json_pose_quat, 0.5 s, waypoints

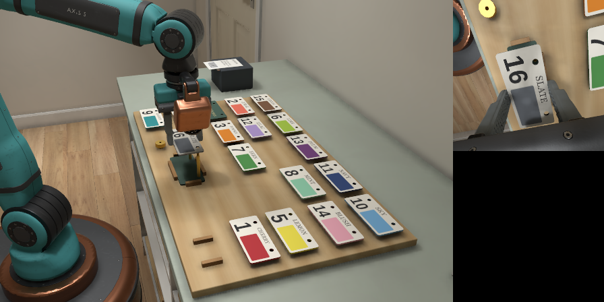R 478 -42 103, 0 0 -100, 92 40 0, 54. Camera 665 -916 565, -10 87 -49, 99 11 0
{"arm": {"position": [0.478, -0.042, 0.103], "rotation": [0.000, -0.549, -0.836, 0.000], "gripper": 0.054}}

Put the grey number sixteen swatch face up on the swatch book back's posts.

{"arm": {"position": [0.478, -0.041, 0.091], "rotation": [0.001, -0.549, -0.836, -0.001], "gripper": 0.044}}
